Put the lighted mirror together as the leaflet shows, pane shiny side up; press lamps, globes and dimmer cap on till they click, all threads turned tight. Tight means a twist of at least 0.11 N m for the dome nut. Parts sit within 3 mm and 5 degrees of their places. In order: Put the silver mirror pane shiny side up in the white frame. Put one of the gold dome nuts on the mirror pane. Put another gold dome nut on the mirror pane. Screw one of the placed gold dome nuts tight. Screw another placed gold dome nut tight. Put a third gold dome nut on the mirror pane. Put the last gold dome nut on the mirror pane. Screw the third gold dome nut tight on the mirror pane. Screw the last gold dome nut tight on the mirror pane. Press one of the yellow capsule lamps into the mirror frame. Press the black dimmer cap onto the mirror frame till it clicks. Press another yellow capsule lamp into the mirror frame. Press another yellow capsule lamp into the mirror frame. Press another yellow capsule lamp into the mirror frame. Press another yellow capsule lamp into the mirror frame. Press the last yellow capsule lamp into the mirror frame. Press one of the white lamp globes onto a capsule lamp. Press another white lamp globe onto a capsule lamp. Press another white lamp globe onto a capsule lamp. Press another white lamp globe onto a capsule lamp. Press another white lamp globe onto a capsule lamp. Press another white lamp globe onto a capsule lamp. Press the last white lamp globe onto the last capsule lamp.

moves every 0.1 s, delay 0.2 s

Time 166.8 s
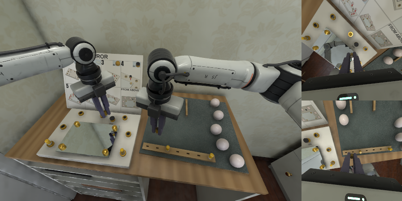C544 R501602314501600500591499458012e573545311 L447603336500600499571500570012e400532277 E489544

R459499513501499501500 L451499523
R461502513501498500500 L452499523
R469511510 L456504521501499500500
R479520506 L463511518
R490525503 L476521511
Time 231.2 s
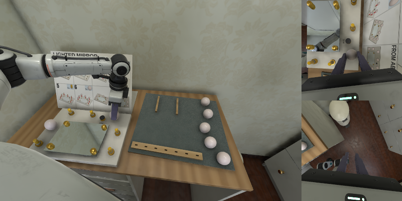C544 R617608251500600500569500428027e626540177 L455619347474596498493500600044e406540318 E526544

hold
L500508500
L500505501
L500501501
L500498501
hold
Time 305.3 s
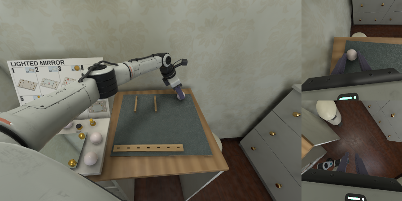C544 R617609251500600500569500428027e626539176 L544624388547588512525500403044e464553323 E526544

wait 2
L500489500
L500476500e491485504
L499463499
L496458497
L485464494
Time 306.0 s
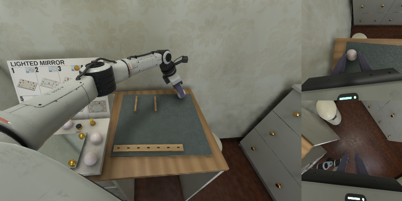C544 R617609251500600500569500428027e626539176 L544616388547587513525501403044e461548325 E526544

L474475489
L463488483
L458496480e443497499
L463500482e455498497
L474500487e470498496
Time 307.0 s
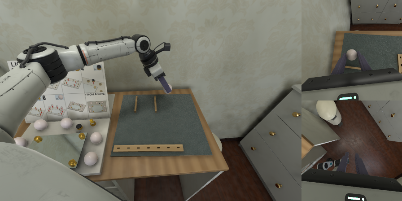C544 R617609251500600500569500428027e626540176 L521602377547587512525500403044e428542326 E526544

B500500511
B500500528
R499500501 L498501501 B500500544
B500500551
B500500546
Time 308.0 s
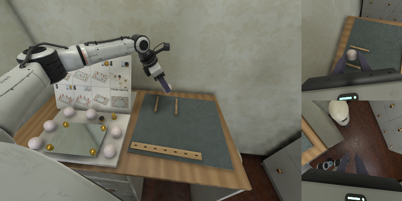C544 R617609251500600500569500428027e627540176 L521602377547587512525500403044e428542326 E526544

hold
L492500493
L483500485
L472499477
L465499471
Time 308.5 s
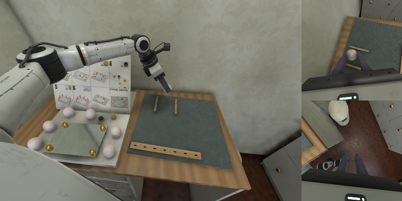C544 R617609251500600500569500428027e626540176 L519602375547588512525500403044e423542325 E526544

L462499469
L461499469
L460499471
L459499473
L457499475
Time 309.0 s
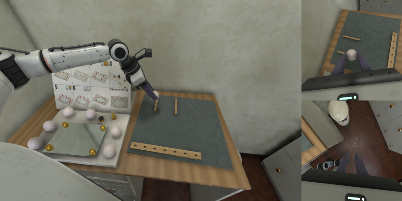C544 R617609251500600500569500428027e626540176 L499602359547587513525501403044e399542314 E526544

L455499478
L454499481
L453499485
L452498491
L453499496
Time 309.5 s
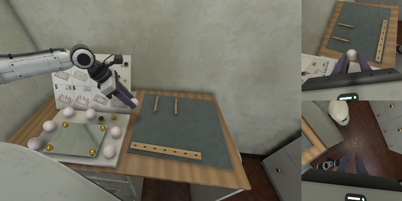C544 R617609251500600500569500428027e626540176 L475601347547587513525501403044e379539294 E526544

L461504500
L472511503
L484518503
L493521501
L497514500
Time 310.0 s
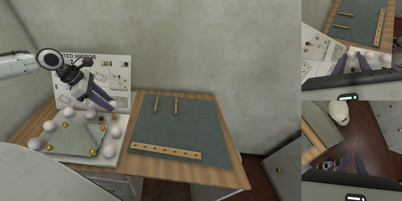C544 R617609251500600500569500428027e626540176 L454604346547587512525500403044e373536282 E526544

hold
hold
hold
hold
L501507500
L501514500
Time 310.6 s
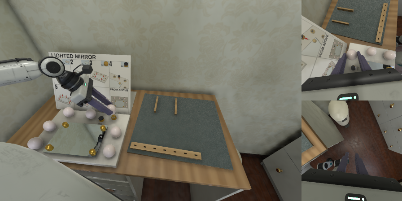C544 R617609251500600500569500428027e626540176 L453608346547588512525500403044e373536282 E526544

L500518500
L500519501
L500518500
L500516500
L499513500
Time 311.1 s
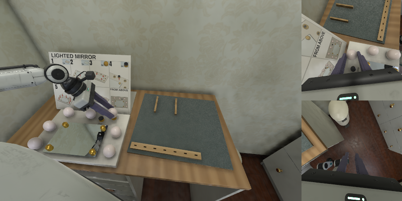C544 R617609251500600500569500428027e626540176 L454617346547588512525500403044e374537285 E526544

L499511500
hold
hold
L499511500
hold
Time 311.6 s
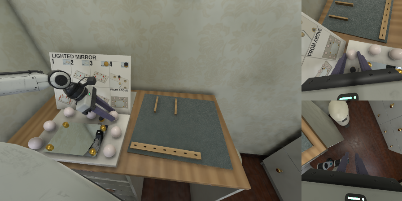C544 R617609251500600500569500428027e626540177 L454620347548587513525500403044e374538285 E526544

L499510500
L499507500
L499504500
L499500500
L500498500
L500497500
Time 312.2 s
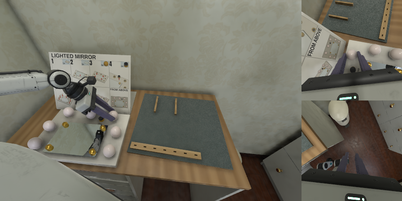C544 R617609251500600500569500428027e626540176 L453619346547587512525500403044e374537285 E526544

hold
hold
L500497500500500500514
hold
hold
hold
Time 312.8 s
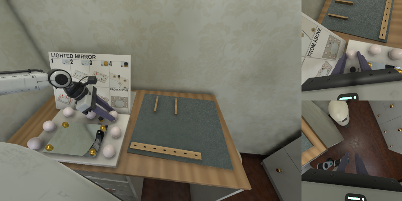C544 R617609251500600500569500428027e626539176 L454619346546588512525500403044e374537285 E526544

L499498500
hold
hold
hold
L500489499
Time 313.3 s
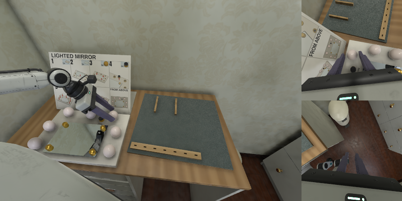C544 R617609251500600500569500428027e626540176 L453619346547588512525500403058e374537285 E526544

L500475499
L501462496
L503456490e494499489
L507461477e493499485
L511472466e492499483
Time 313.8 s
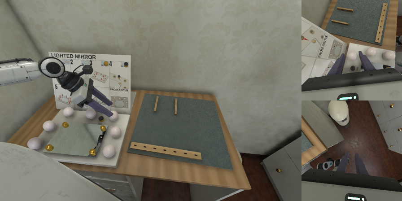C544 R617609251500600500569500428027e626539176 L454603344547588512525501403058e372536281 E526544

L511483466
L509491473
L505496486
L502499496
hold
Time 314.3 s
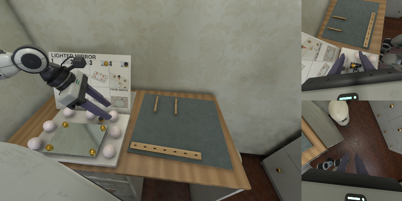C544 R617609251500600500569500428027e626540176 L459594330546588513525501403058e369535274 E526544

hold
hold
hold
hold
hold
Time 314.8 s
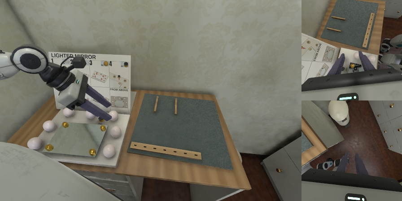C544 R617609251500600500569500428027e626540176 L459594330547588512525500403058e369535274 E526544

hold
hold
hold
hold
hold
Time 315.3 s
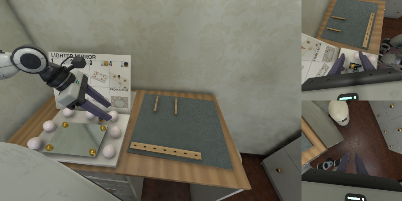C544 R617609251500600500569500428027e626540176 L459594330547588512525500403058e369535274 E526544

done
